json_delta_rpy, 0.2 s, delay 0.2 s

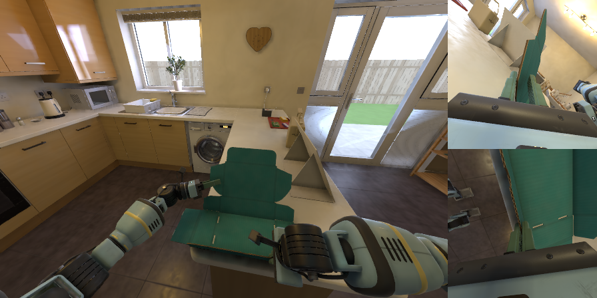R 359 -90 54, 32 11 -94, 95 1 33, 3. L 595 129 116, 45 -89 9, -79 -35 51, 23. Base. Head 10 29. Camera 109 15 553, 86 15 -49, 17 -99 0

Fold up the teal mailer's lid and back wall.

{"right": {"position": {"x": 4.8, "y": -0.2, "z": 1.9}, "rotation": {"roll": 0.0, "pitch": 4.4, "yaw": 0.0}, "grip": 0.00}, "left": {"grip": 0.41}}
